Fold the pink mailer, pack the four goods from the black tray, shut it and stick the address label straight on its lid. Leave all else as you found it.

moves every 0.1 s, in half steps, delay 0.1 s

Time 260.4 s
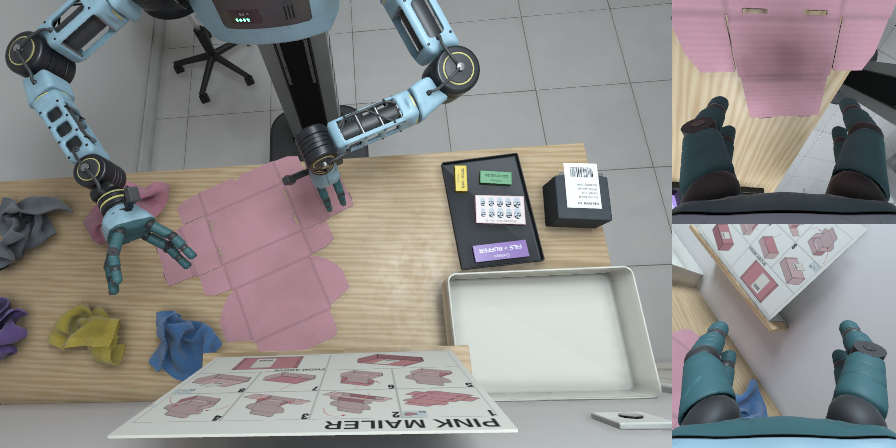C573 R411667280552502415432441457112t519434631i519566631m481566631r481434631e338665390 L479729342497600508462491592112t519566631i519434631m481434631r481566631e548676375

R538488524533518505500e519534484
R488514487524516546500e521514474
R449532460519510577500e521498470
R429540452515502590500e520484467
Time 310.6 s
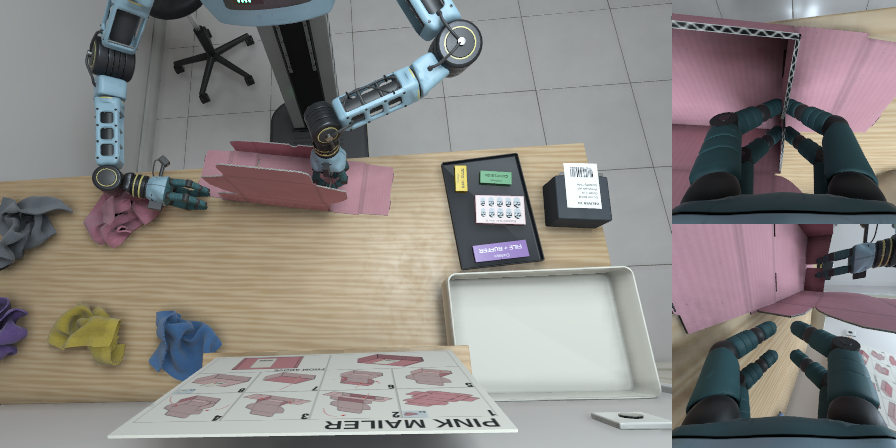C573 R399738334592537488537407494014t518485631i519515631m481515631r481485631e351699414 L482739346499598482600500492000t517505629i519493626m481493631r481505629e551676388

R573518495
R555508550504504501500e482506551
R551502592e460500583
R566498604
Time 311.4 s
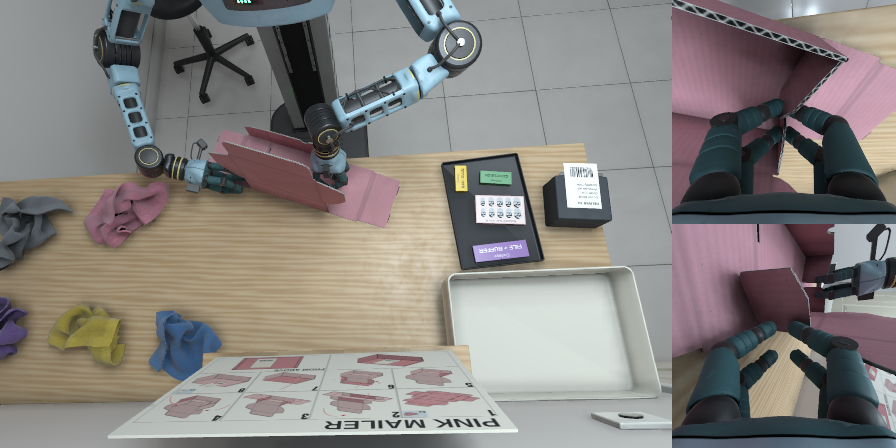C573 R425740349591538484537408490010t518485631i519511629m481515631r481485631e349702427 L482739345499598482600500491000t516505629i519493626m481493631r481505629e551676388

R593500468500520500500i500506502
R568500460500518500500i500506502
R536500469m500502500
R515500484i500503501m500501500
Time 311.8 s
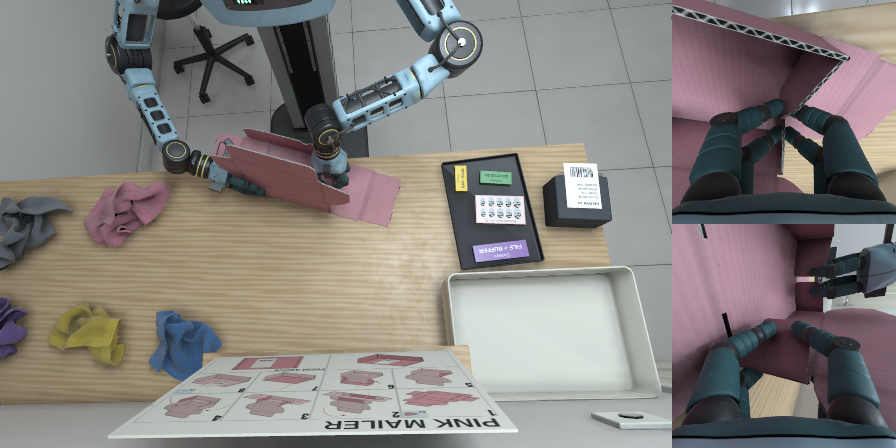C573 R436740344589538476535407486015t518485631i519516631m481514631r481485631e354706425 L483739345499598482600499492000t517506629i519494625m481493631r481505629e551676388

R481500499499498502500
R451500510499492504500
R410500520497484503500i500501500
R378498531495480502500e451464521
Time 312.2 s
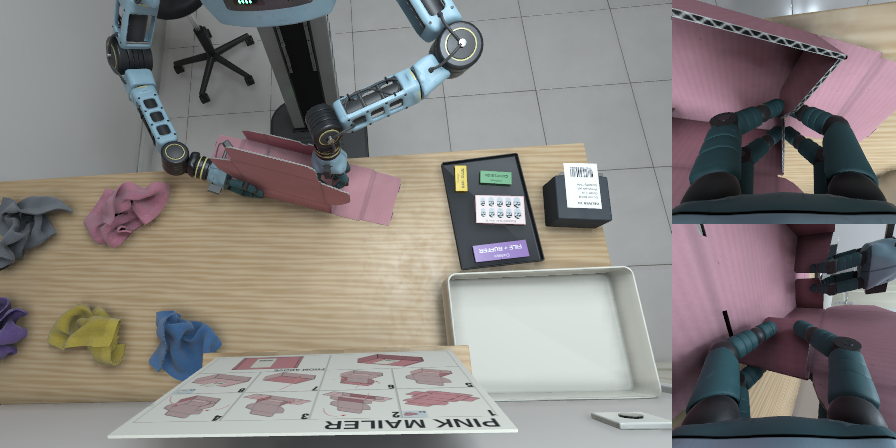C573 R433740344590538476536407487016t518485631i519517632m481515631r481485631e354706425 L483739345499598482600500492000t517506629i519493626m481493631r481505629e551676388

R360498547496482500500i500499500e443456535
R360496564496484500500
R378496593i500498499
R405496617
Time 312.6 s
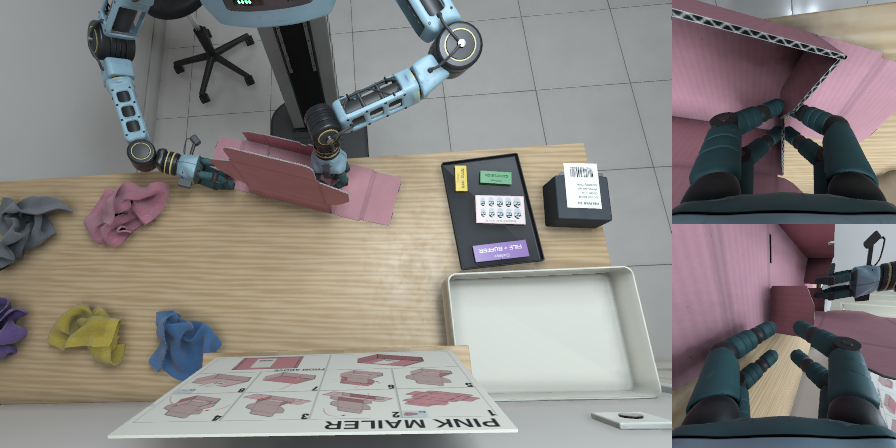C573 R409739354591538484537407493016t518485631i519517632m481515631r481485631e343697434 L483739345499598482600499492000t517506629i519494626m481493631r481505629e551676388

R447496632
R479496632i500499500
R500498617e483448584
R506498593e493460566
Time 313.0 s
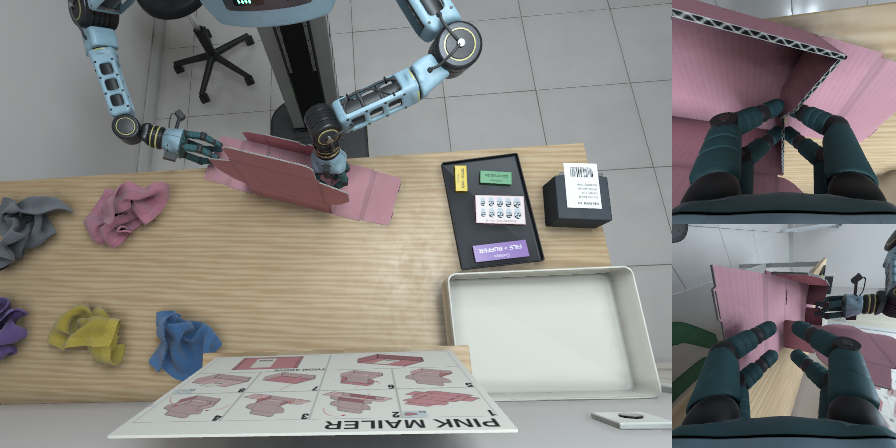C573 R403739375591538485537407494014t518485631i519515631m481515631r481485631e337687451 L483739345499598482600499492000t517506629i519494626m481493631r481505629e551676388

R507500559e497474540
hold
hold
hold
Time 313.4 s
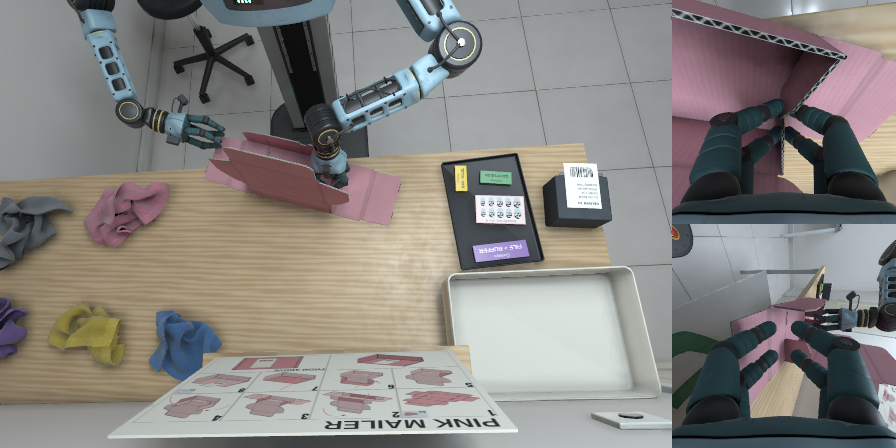C573 R403739382591538485537407494014t518485631i519515631m481515631r481485631e337684456 L483739345499598482600499492000t517506629i519494626m481493631r481505629e551676388

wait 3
R501500503
hold
hold
R501498503
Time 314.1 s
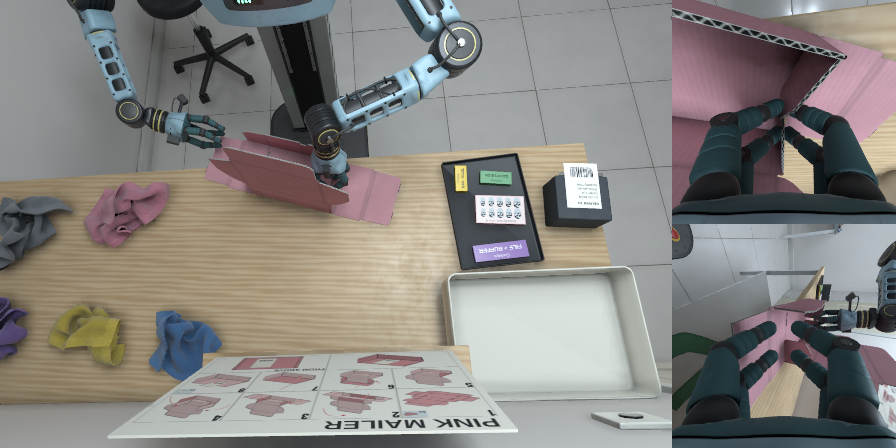C573 R403739382592538486537407494014t518485631i519515631m481515631r481485631e337684456 L483739345499598482600499492000t517506629i519494626m481493631r481505629e551676388

hold
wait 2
R515500521500506500500 L506512502
R531500545500510500500 L511512500
R551500572500516500500 L518514499
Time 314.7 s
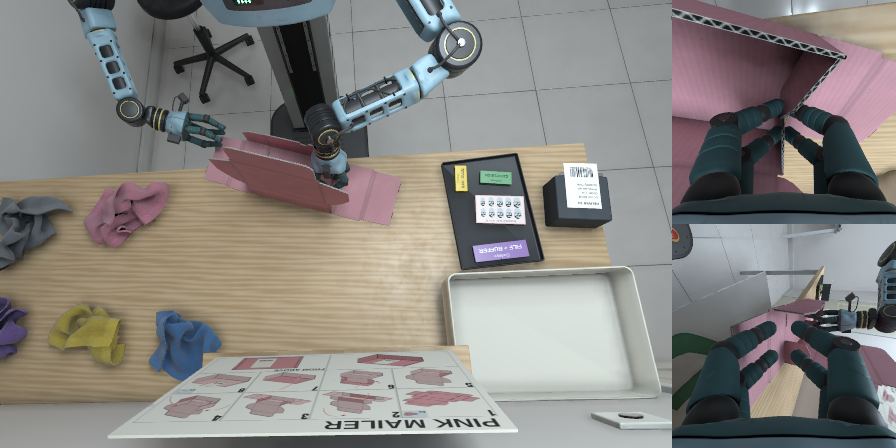C573 R404739384591537484537407493014t518485631i519515631m481515631r481485631e337683457 L483739345499598482600499492000t517506629i519493626m481493631r481505629e551676388

R566500583500518500500 L520516497
R585500569502518501500e524482564 L518516499t502473481i500532475
R595502543502516501500e515496528
R587502503503510499500 L511518500
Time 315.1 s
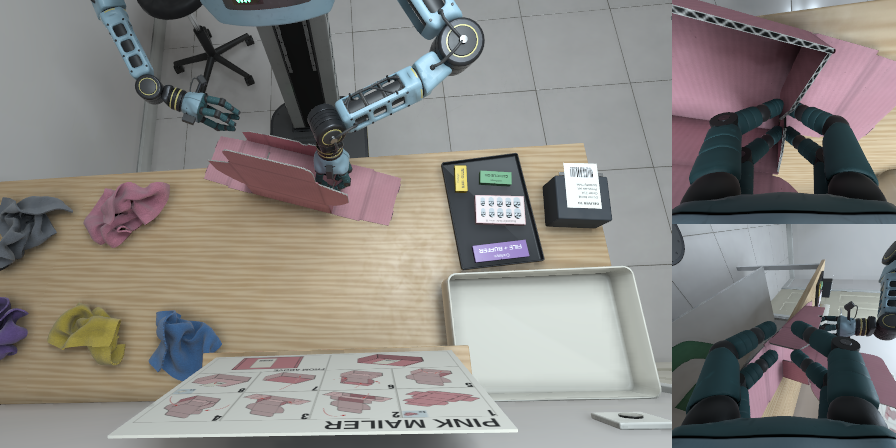C573 R417739396589538474536407489014t518485631i519515631m481515631r481485631e342680470 L484739345499598482600500492000t517505629i519493626m481493631r481505629e553676389

R567504469503504499500
R531502433
R504502411
R498502404
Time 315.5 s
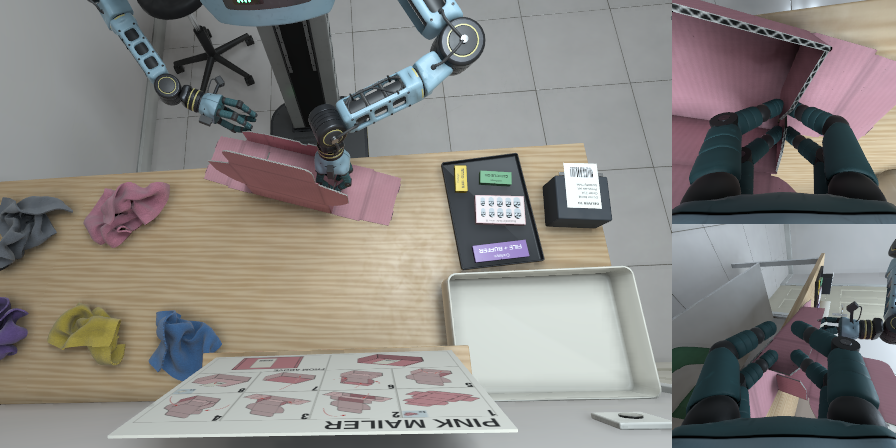C573 R425740389589537473535407487014t518485631i519515631m481515631r481485631e341686463 L485739344499598482600500492000t517505629i519493626m481493631r481505629e553675389

R503502413
R509502439
R507500466
hold
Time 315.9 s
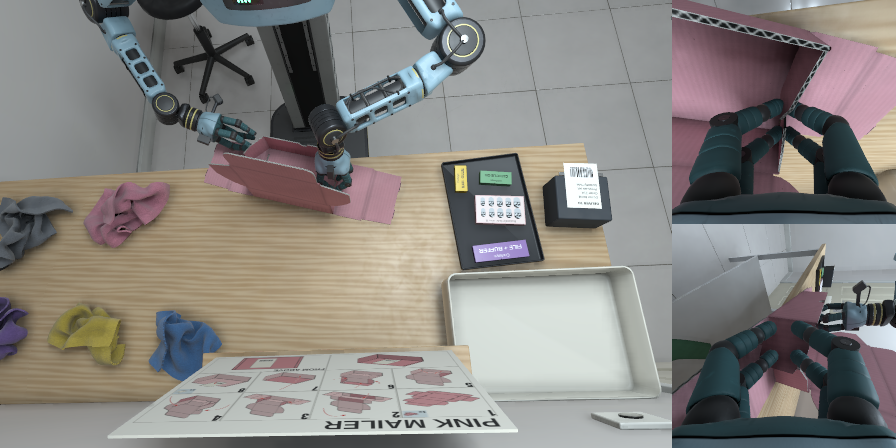C573 R425740377589537474535407487014t518485631i519515631m481515631r481485631e342692454 L485739344499598482600500492000t517505629i519493626m481493631r481505629e553675389

hold
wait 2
Rm500501501
R503500497
hold
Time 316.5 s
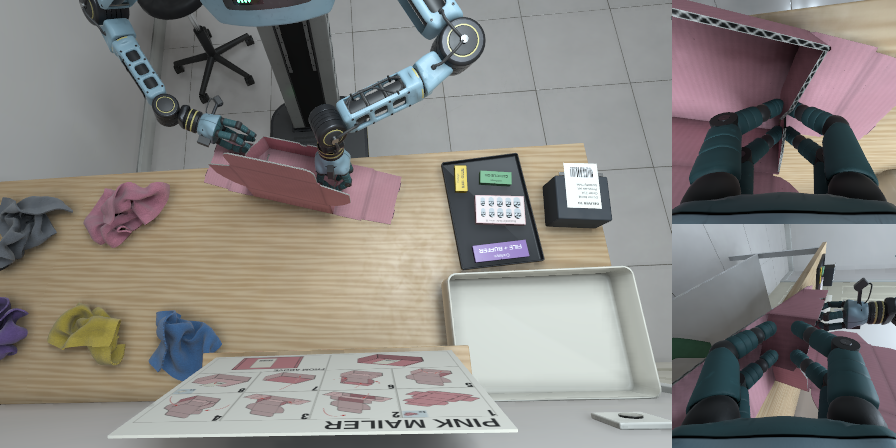C573 R425740377589537473535407487014t518485631i519515631m481515631r481485631e342692454 L485739344499598482600500492000t517505629i519493626m481493631r481505629e553675389

hold
R505500498
hold
hold
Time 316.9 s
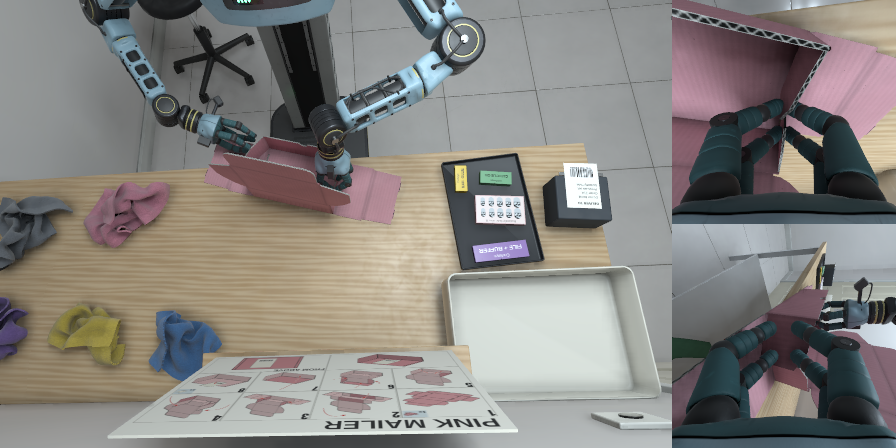C573 R425740377589538473535407487014t518485631i519515631m481515631r481485631e342692454 L485739344499598482600500492000t517505629i519493626m481493631r481505629e553675389

hold
R512500475499498502500e500512472
R526500450497494501500e508528447
R553500437497492501500
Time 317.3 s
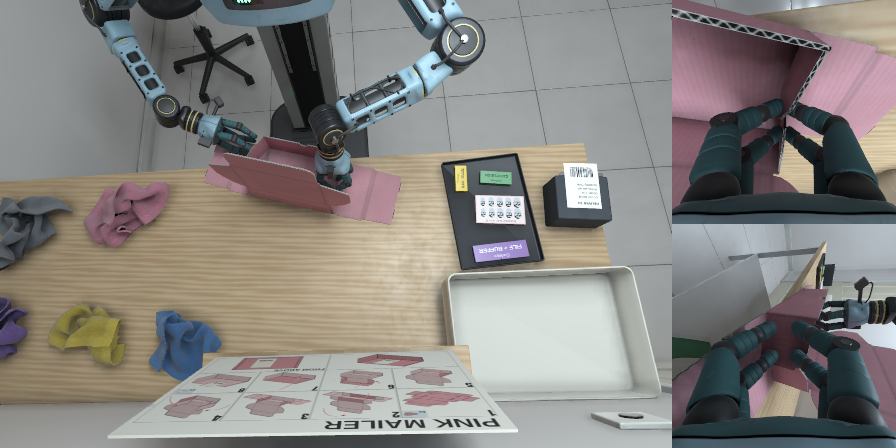C573 R426740375589538474536407488014t518485631i519515631m481515631r481485631e342692453 L485739344499598482600500492000t517505629i519493626m481493631r481505629e553675389

R579500439497490501500
R599498458500484500500
R606498474499478502500
R587500492501478503500i500503501
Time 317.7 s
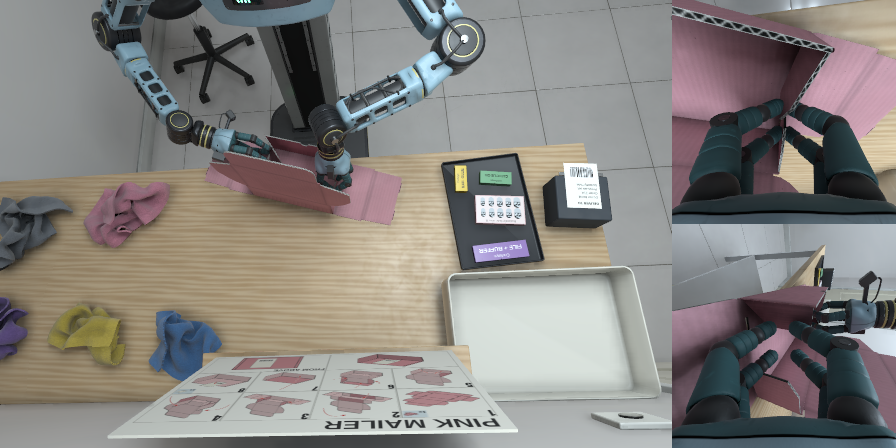C573 R438740366591537480536407491012t518485631i519513630m481515632r481485631e347701441 L485739344499598482600500492000t517505629i519493626m481493631r481505629e553676389

R561500505499484502500i500503501
R528500511
R499500513500500500500
R462498513500506500500i500503500
